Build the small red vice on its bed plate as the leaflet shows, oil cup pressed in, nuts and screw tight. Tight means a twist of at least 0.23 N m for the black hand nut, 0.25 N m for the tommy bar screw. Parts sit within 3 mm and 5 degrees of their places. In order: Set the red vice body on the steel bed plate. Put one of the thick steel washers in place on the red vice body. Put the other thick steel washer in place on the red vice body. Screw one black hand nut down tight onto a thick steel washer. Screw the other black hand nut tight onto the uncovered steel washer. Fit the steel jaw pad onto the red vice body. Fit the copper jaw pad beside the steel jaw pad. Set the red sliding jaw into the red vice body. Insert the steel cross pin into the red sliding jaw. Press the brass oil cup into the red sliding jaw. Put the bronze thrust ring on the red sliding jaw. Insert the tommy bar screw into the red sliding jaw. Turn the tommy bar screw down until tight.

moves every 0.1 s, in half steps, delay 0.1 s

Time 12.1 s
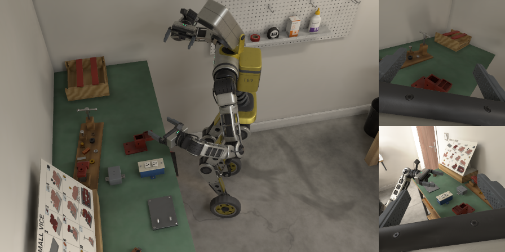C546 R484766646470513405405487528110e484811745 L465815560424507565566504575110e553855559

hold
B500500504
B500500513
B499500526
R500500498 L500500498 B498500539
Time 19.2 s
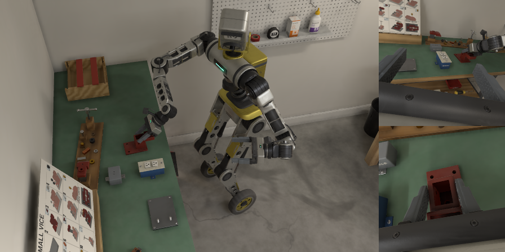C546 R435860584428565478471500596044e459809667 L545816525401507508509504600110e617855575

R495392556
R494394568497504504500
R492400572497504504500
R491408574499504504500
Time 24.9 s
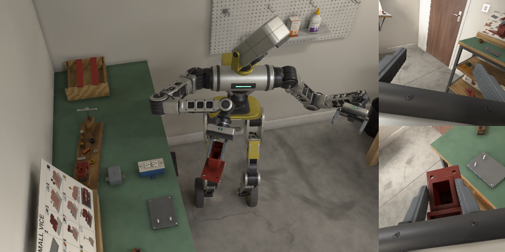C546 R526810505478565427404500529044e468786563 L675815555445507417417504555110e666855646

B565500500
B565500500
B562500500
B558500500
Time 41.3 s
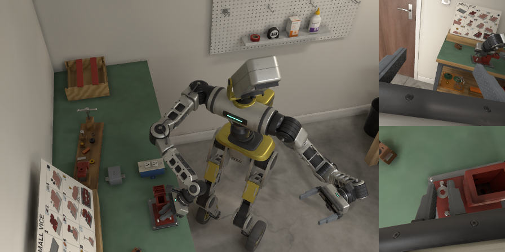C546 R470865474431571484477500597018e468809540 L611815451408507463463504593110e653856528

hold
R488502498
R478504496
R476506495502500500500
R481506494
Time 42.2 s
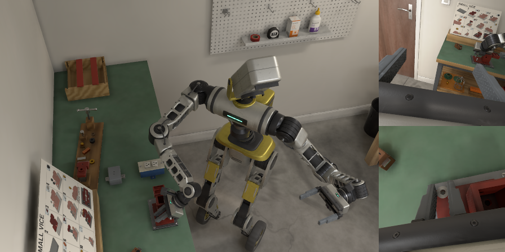C546 R465868473431571484477499597018e467809541 L611815451408507463463504593110e653856528

R500512498
R500514500
R502512500
R500512500
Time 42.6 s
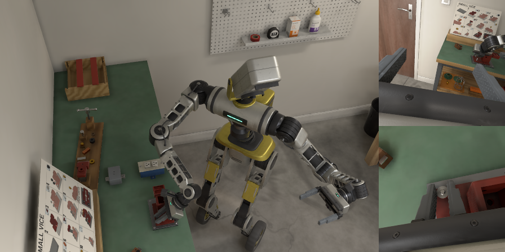C546 R465870473431571484477499597018e467811541 L611815451408507463463504593110e653856528

R500510500
R500506500
R500504500
hold
R500502500500500500500
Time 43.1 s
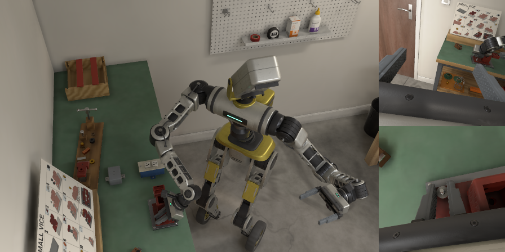C546 R465871473431571484477500597018e468812541 L611815451408507463463504593110e653856528

hold
R500502500500500500513
hold
hold
hold
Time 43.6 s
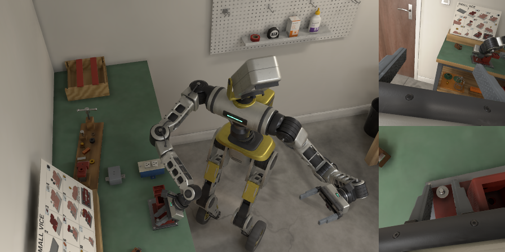C546 R465872473431570484477500597031e468812541 L611815451408507463463504593110e653856528

R500498500
R500470500
R498434502
R494408507
R492396511500502500500
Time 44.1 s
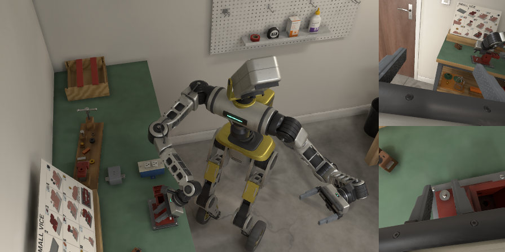C546 R465859473431570484477500597031e465805542 L611815451408507463463504593110e653856528

R489392516
R485392524502502500500
R480396531502504500500e478428528
R477398534500504502500e483408533
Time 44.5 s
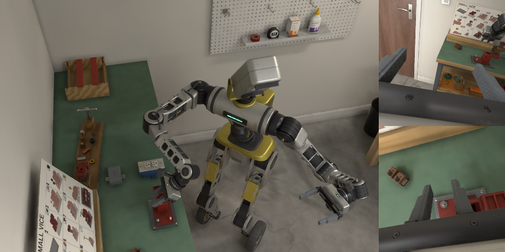C546 R462838477431571485478499598031e462796545 L611815451408507463463504593110e653856528

R472400539500504502500e487398542
R469404545500504500500e492400551
R465408550500506500500e492412558
R464412556502506500500e494424562
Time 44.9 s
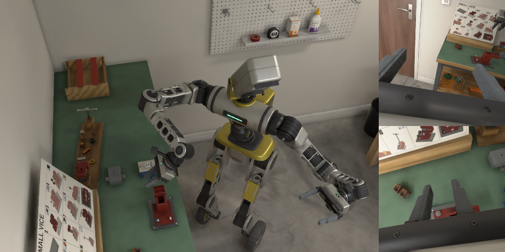C546 R456817486430570487481500598031e458775554 L611815451408507463463504593110e653855529

R461416562502506502500e490438567
R456420565500506502500e494444572
R454426568500508500500e493454576
R453430572500508500500e494458578
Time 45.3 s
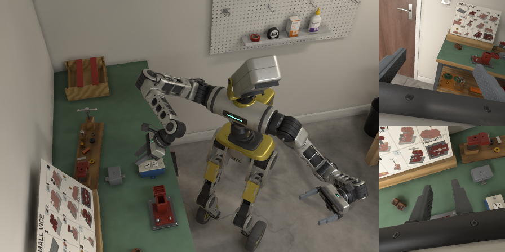C546 R447799500429569490486500599031e456760569 L611816451408507463463504593110e653855528

R450436576502506502500e492470580
R447440579502508502500e486488579
R445450583500508502500e483502576
R442456584500508502500e482508578
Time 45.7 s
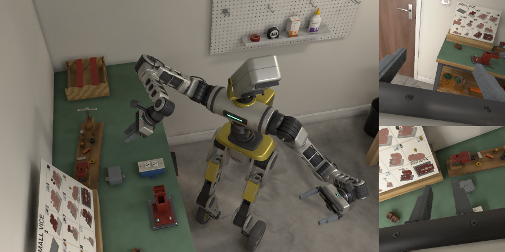C546 R435785517428569494491499600031e454754587 L611815451408507463463504593110e653855528

R441464588502508502500e483514576
R441470590502510502500e485522575
R439480592500510502500e485530575
R439488592500508502500e483540572
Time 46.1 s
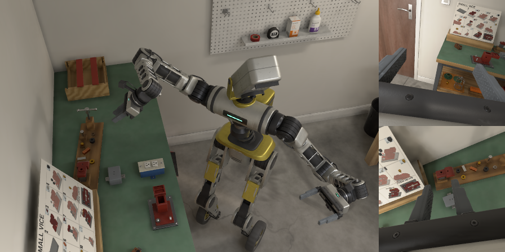C546 R421777539426568499498500600031e449759608 L611816451408507463463504593110e653855528

R438498594502508502500e482552568
R438510594502510502500
R441522592500510502500
R441530588500508502500
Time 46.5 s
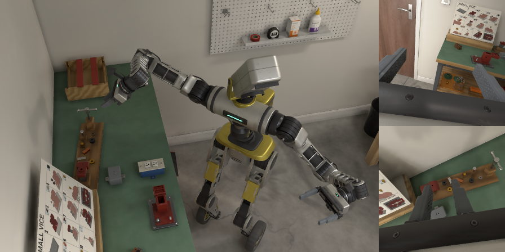C546 R409778557426567503503499600031e446769620 L611815451408507463463504593110e653855528

R444542585502508502500
R447554579502508502500e495592546
R450566574500508502500
R453574570500508502500
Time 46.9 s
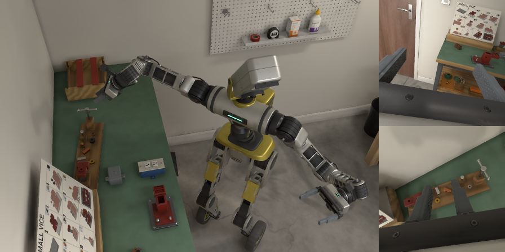C546 R395791577425566507510500600031e445792634 L611815451408507463463504593110e653855528

R459580561500506502500
R464586556500506502500
R470594549
R473598543502504500500
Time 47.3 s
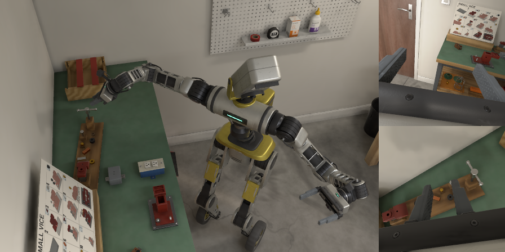C546 R388807588425565510513500599031e449805641 L611815451408507463463504593110e653855528

R476600536
R480602531500502502500
R483606525500502502500
R485608522e527502528
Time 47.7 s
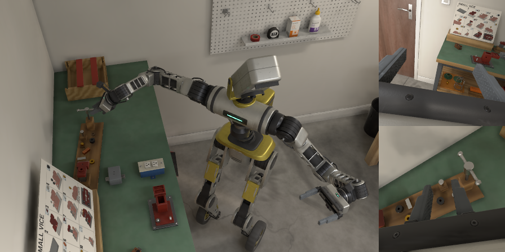C546 R382832597424564512516500599031e458817650 L611815451408507463463504593110e653855528

R491608516500502500500e518482524
R493608513e505470513
R494606509e493460503
R497602505e482458490
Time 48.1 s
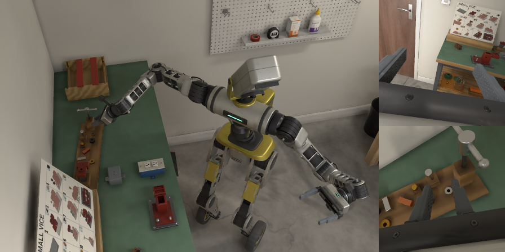C546 R380853600424564513517499599031e460813653 L611815451408507463463504593110e653855528

R499586504e477468481
R500564502e478476479
R500536500e485486485
hold
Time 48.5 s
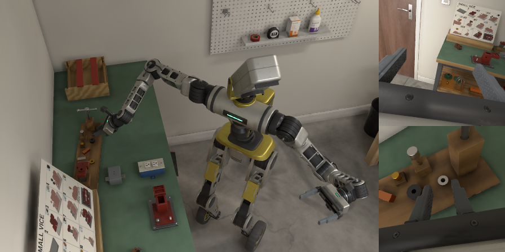C546 R380870600424564513516499599031e455805650 L611815451408507462463505593110e653855529

hold
hold
hold
hold
R500500500500500500495
